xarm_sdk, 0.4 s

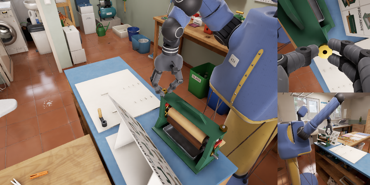R 556 25 1128, 0 -1 -100, 98 -18 0, 15, tips 0 -20 176, 15 16 178, -15 18 177. Base. Camera 831 580 1595, -21 -75 -62, -96 27 0
arm.set_servo_cartesian([555.9, 25.4, 1127.7, 179.7, 0.8, 79.4])
arm.set_gripper_position(84)
arm.move_thumb(0.0, -20.3, 175.6)
arm.move_index(15.2, 16.3, 177.7)
arm.move_middle(-15.2, 18.3, 177.4)
base.move(0.0, 0.0, 0.0)

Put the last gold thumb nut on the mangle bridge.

arm.set_servo_cartesian([556.3, 25.4, 1117.2, 179.7, 0.8, 79.4])
arm.set_gripper_position(2)
arm.move_thumb(0.0, -3.0, 168.3)
arm.move_index(15.2, 3.7, 171.9)
arm.move_middle(-15.2, 3.4, 171.5)
base.move(0.0, 0.1, 0.0)
